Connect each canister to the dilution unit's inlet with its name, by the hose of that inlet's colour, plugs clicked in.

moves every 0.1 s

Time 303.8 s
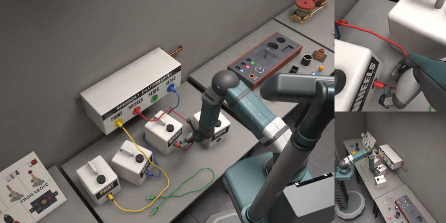C552 R521848468427568493553562558017t517524606i517569607m506543575e552708444

R494474479505489500500i500500501
R486479473505485500500i499500501
R482484471506484500500
R482487470506483501500i500500499
R485490470507483501500i500500499
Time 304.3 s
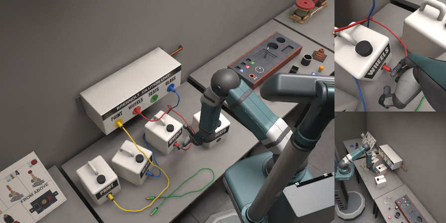C552 R514837454430569482535555576017t517524606i517570608m506543575e549698435

R489493470507484501500
R492496470507484501500
R494498470507484501500
R494499470507484501500
R492499470508484502500
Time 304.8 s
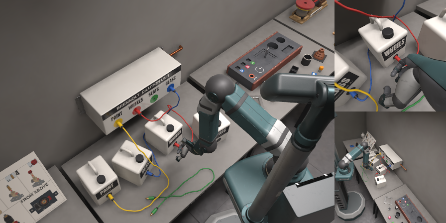C552 R511835438437572471509544589017t517524606i517570608m506543575e543698427

R490500470507484502500
R489501470507484501500
R488502470507484502500
R488504470507484502500
R487509471507484502500
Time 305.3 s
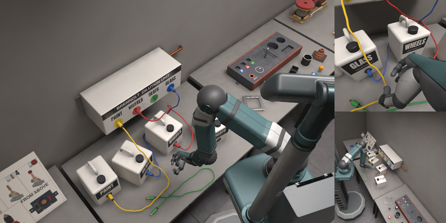C552 R505836422445575464480530593017t517524606i517570608m506543575e536702418

R487513471507484502500
R488516471508484503500
R488519472508485503500
R488522473508485503500
R488524473508485503500
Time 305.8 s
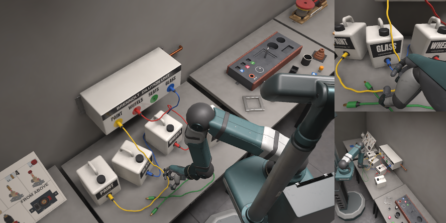C552 R499845407453579460452515587017t517524606i517570608m506543575e527715408

R489525473509485503500
R488525473508485503500
R486525474506487503500
R486522477504490502500
R491513486502494501500
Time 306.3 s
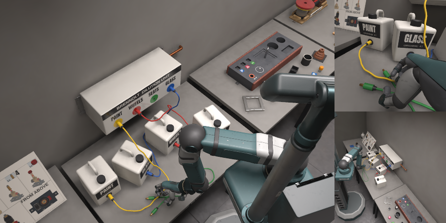C552 R492859394459582460431501573017t517524606i517570608m506543575e522731398

hold
hold
hold
R494502493500498500500t500504500i500496500
R488506486500496500500t500505499i501495498m500500499
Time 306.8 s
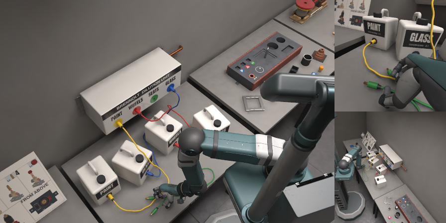C552 R490861391460582459429500571016t517525606i517569608m506543575e521732396

R487512485500496500500t500504500i500496500
R489516488500497500500t500506498i501494498m500500499
R492516491500498500500t500500501i500500501m500501501
R495514494t500503499i501495499m500501500
R498508497500499500500t500498501i499502501m500500501
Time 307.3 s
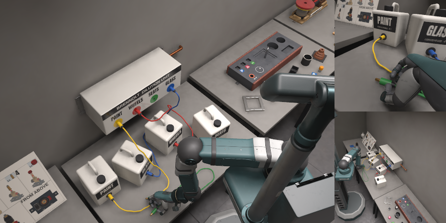C552 R485868385462582457426501567009t517530606i518564607m506544574e521739391

hold
hold
hold
hold
R500501500m501501500
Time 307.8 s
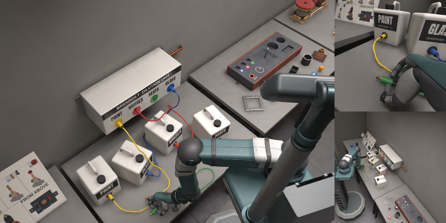C552 R485869385462582457425500567010t517529606i517566608m506543574e521740391

R500502500t500505500i500495500
hold
hold
Rt500497500i500495500m499500500
Ri501495500
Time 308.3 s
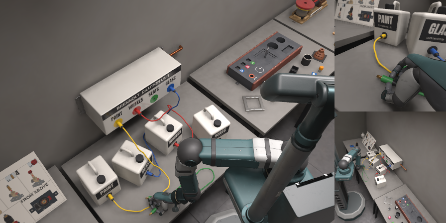C552 R485869385462582457425500567005t517532606i518562608m507544574e521740391

Rt501501499i501496498
Rt501513494i502489493m500500498
Rt503521489i504482488m500500497
Rt503523487i505480487m500500497
Rm500500497
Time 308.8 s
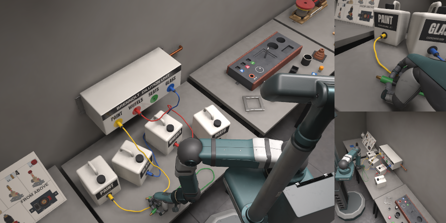C552 R485869385462582457425500567004t518533606i518559608m506544571e521740391

Ri505479486m500500497
Rt503523486m500500497
Rm500500497
R501499500
R503491502500501499500i505478485m500500497
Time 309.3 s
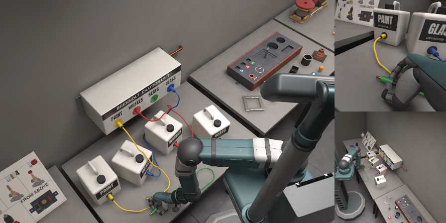C552 R485869385462582457425500567003t518534606i518559608m506544567e521740391

R507481504499501498500t503521487i505479486m500500497
R513473508499502496500t502518490i504482489
R520470513499504494500t502514492i503486491m500500497
R527472520498507491500t502512493i503487492m500501498
R533476525497509489500t502515492i503485491
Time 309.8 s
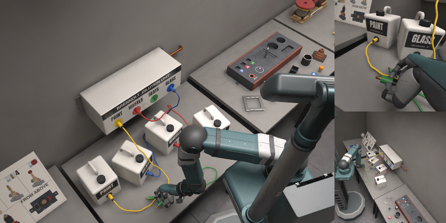C552 R494856391467585458431509572003t517534607i520559609m506544562e522723396

R536482529496511489500t502517490i502483489
R536487532496514490500t503519489i502481487
R534491533495515491500t503521487i503479485
R532493532495516492500t504523485i505478484
R531495531495517494500
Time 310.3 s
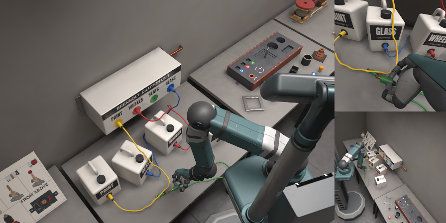C552 R513849407471586458454526585003t517534607i519559609m506545562e529711411

R530497531495517495500t503522486i504479485
R529497530495517497500
R528498529496517497500t503523485i505478484
R528498527496518498500t503521487i504479485
R527498526496518499500t503518489i503482488
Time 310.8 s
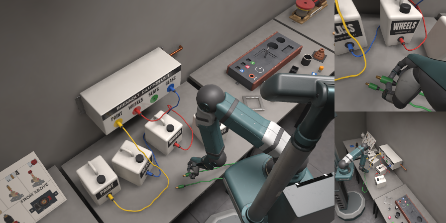C552 R527847421464584460482536592003t517534607i518559609m506545562e538708427

R527499526496518499500t503517490
R528499526496518499500t502513493i502486492m500501500
R528498524497518500500t502511494i501488493
R528498524497518500500
R528498524497518501500
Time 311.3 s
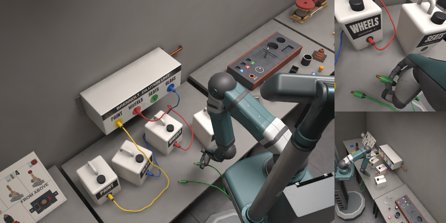C552 R542846435451582470517543588004t518534607i518559609m506546562e550707441

R528498523498518501500
R529498522498517501500
R530498522498518501500
R531498523499518502500
R531497523500518502500
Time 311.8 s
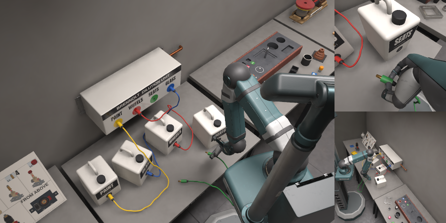C552 R557845448441579486544547576004t518534607i518559609m506546562e565706452

R532497523499518502500
R533496524500518502500
R535496525500518502500
R536495525500518502500
R537494527501518502500t502512494i503487493
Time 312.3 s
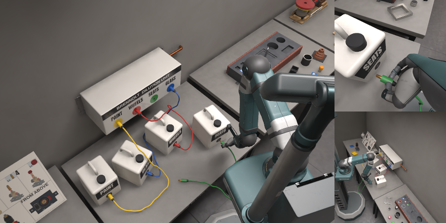C552 R574843462436577507566550556004t518534607i518559609m506546562e584704460

R539493528502518502500t502514493i503486492m500499501
R541493530502518502500t502515492i503485491
R542492532502517502500t502517490i501483488
R541491533503516501500t503519489i503481487
R540491533503514501500t503521487i505480486
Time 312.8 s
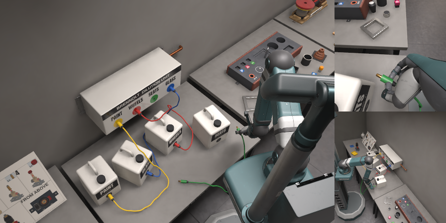C552 R595838479439573530579551535003t518534607i518559609m506545563e604699461

R540491535503513501500t503523485i505478484
R539491536502512501500t502520488i504481487m500501499
R538491536502511501500t502519489i504482488
R538492536503510500500t502517490i504483489
R538493537502508500500t502515492i503485491
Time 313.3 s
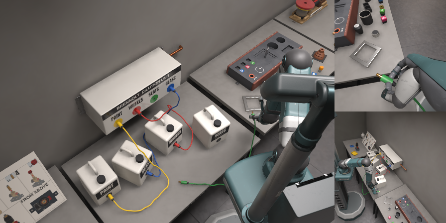C552 R615834499446570546584551519004t518534607i518559609m506546562e617696458

R538494538502508500500t501511494i502489493
R537495538502507500500t501512494i503488493
R537496537501506500500t501515492i503485491
R536496536501506500500t502517490i504483489
R535497535501505500500t502519488i502481487m500499501
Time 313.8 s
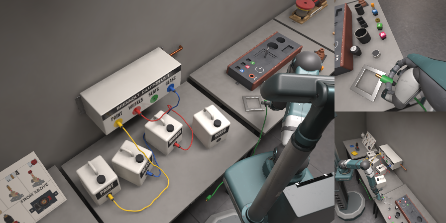C552 R635831521453569555585551509004t518534607i519559609m506546562e626699458

R531498531501504500500t503521487i504480486
R527499526500503500500t503523485i505478484
R521499521500502500500
R517499516501502500500t502520488i504481487m500501499
R510500509t501516491i503484490m500501498
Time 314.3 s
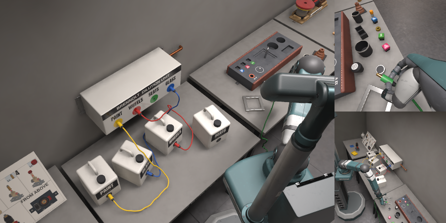C552 R648830534456569557586551505003t518534607i518559609m506545563e631705459

Rt501512494i502488493
Rt501511494
R500499499500500500500m500500501
hold
hold
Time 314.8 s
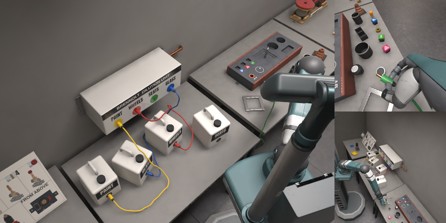C552 R648830535456569558586551504004t518534607i518559609m506546562e631705459

hold
hold
hold
hold
hold
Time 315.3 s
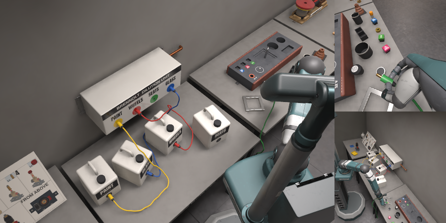C552 R648830535456569558586551504004t518534607i518559609m506546562e631705459

hold
hold
hold
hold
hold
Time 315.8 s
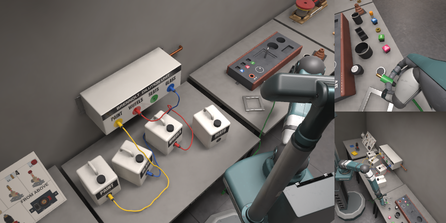C552 R648830535456569558586551504004t518534607i518559609m506546562e631705459

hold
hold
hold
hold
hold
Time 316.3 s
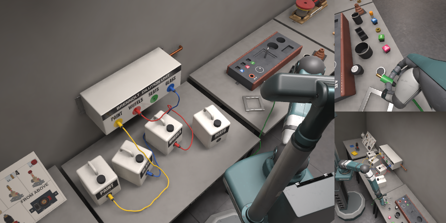C552 R648830535456569558586551504004t518534607i518559609m506546562e631705459

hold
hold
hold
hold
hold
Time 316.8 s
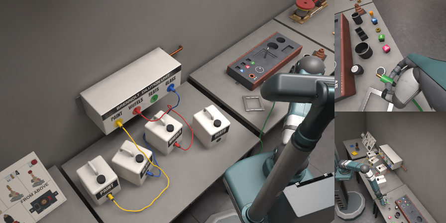C552 R648830535456569558586551504004t518534607i518559609m506546562e631705459

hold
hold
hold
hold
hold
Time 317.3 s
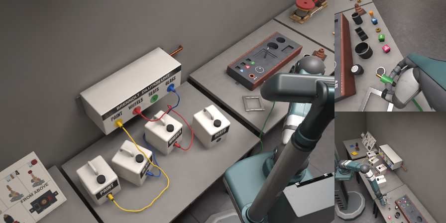C552 R648830535456569558586551504004t518534607i518559609m506546562e631705459

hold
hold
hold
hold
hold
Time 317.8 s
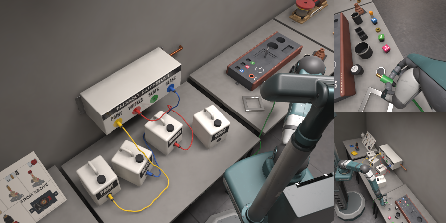C552 R648830535456569558586551504004t518533607i518559609m506546562e631705459

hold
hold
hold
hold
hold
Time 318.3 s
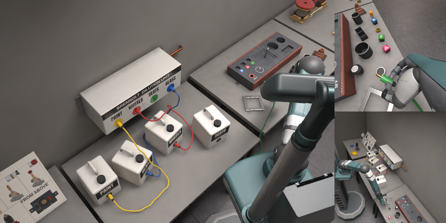C552 R648830535456569558586551504004t518533607i518559609m506546562e631705459

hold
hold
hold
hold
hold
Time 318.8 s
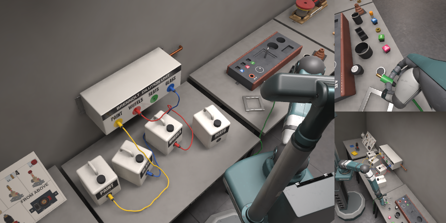C552 R648830535456569558586551504004t518533607i518559609m506546562e631705459

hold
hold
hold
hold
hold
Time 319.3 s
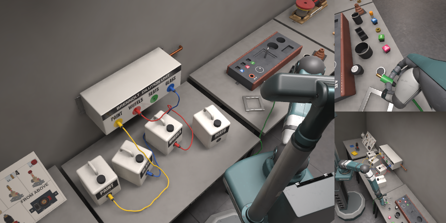C552 R648830535456569558586551504004t518533607i518559609m506546562e631705459

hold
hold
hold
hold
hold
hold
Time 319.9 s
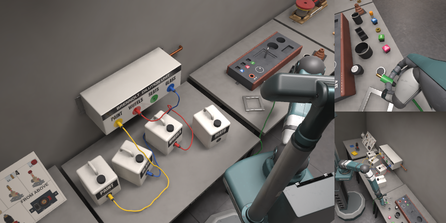C552 R648830535456569558586551504004t518533607i518559609m506546562e631705459

R502491494503503500500
R504482489506506501500
R505477485507507501500
R506475484508508501500
R507471483510509502500t501514493i503486492
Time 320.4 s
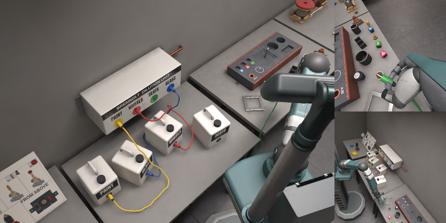C552 R651821530462561569585552501004t518533607i518559609m506546562e632696454

R507467481511510503500t501516491i503484490
R507463480512511504500t501518489i504482488
R508459479512512504500t502520488i504481487
R507457479512512505500t503522486i504479485
R506455480513512506500t503523485i505478484
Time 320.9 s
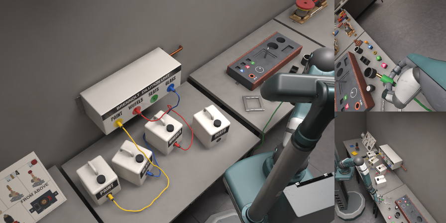C552 R656799519475541587581559496004t517534607i518559609m506546562e631681443

R506453482512511506500
R506452484512510506500
R505452486511510507500
R505451488510509507500
R504450489509508507500
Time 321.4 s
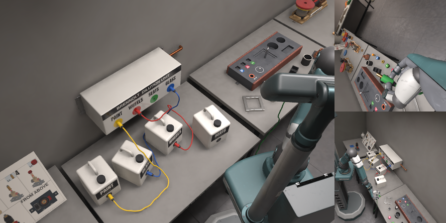C552 R659772511490519598572569494003t517534606i518559609m506546562e625665425

R503449490508507507500
R503449492507507507500
R503449494507506507500
R502448495506506507500
R501447495505505507500
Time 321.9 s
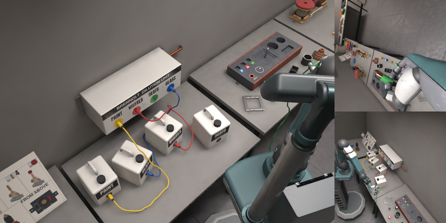C552 R662743506501505600561579496003t517534606i518559609m506546562e614654402

R501448495503505507500
R501447497502505508500
R500447498501504508500
R499447498500503507500
R498446499498503507500
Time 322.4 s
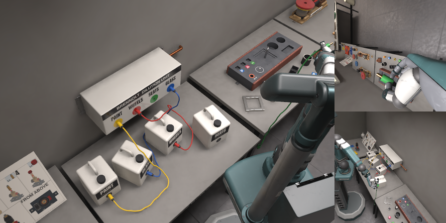C552 R662714504509502600549587493003t517534606i518559609m506546562e605652382

R497446499497503508500
R496446500497502507500
R495447500497502506500
R493448500498501505500
R492448501499501505500
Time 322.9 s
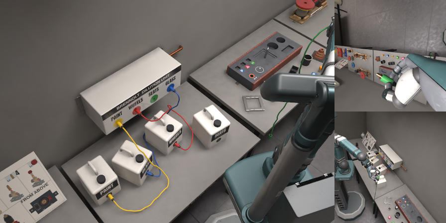C552 R660687504513509599538591487003t517534606i518559609m506546562e602653376

R490447501501501504500
R488448501502500503500
R485449501502499502500
R483450502503498501500
R480452502504497500500
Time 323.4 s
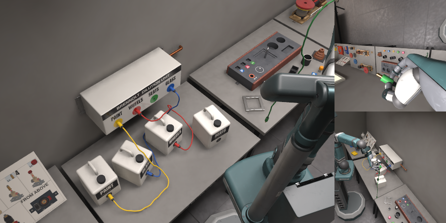C552 R653656504512507599533594490003t517534606i518559609m506546562e603653377

R477453501504495499500
R474454501504494499500
R471456501504494499500
R467459501504493499500
R463462500504492499500
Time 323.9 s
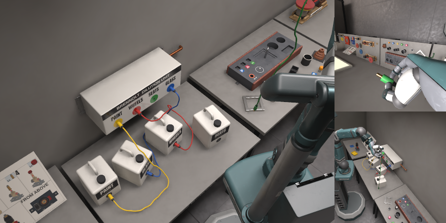C552 R639631504501500600535594500003t517534606i518559609m506546562e604652379

R460466499505491499500
R457470499505490499500
R454473498505489499500
R451477497504488500500
R449480496504487500500
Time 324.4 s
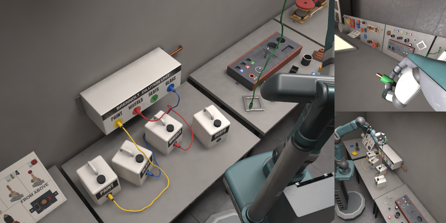C552 R615615503482492598535593514003t517534606i518559609m506546562e605652380

R449484495504487500500
R448488494504487500500
R447490493503486500500
R446492491502486500500
R446495490501486501500
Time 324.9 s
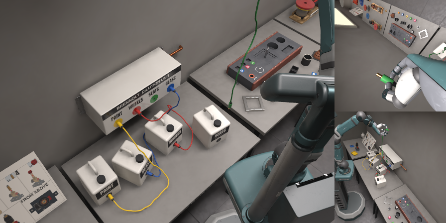C552 R587608499460487591530591527003t517534606i518559609m506546562e606652380

R447497488500486501500
R447499487500486500500
R448501485499486499500
R448502482498486499500
R449504480497486499500
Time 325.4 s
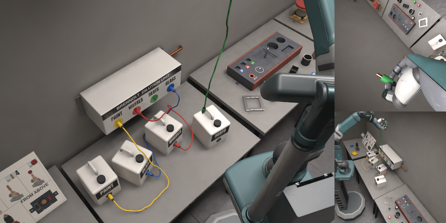C552 R560607491439488578523592533003t517534606i518559609m506546562e607652382

R449506478497486499500
R451507476497486498500
R453509475497486498500
R454513473496487498500
R456516471496487497500
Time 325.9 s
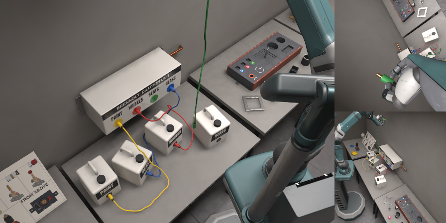C552 R534612478421494561518593532003t517534606i518559609m506546562e606652384

R458519470496487496500
R460523470496488496500
R464529470496488496500
R468534471495489495500
R474539473494491494500
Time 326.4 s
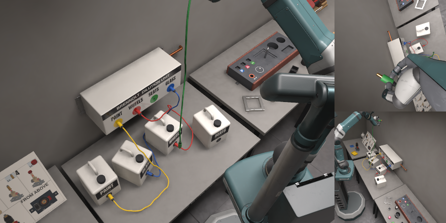C552 R514626462410504543518594529003t517534606i518559609m506546562e608652383

R479544477494492493500
R485547481494494492500
R490548484493495491500
R495550487493497490500
R500550492493498490500
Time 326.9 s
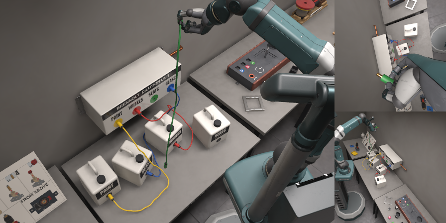C552 R507652453408522533530593521003t517534606i518559609m506546562e612653380

R506550495493500490500
R511550499492501489500
R515547502492503489500
R517544505492504490500
R518540506493504491500
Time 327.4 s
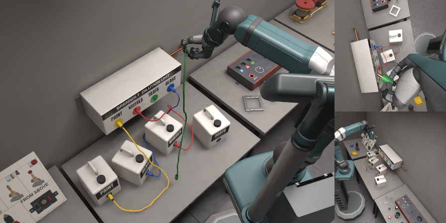C552 R513679453415543531547588507003t517534606i518559609m506546562e613653379

R519535506494504492500
R517529506495504493500
R515524506495503494500
R513521506496503494500
R512518506496503495500
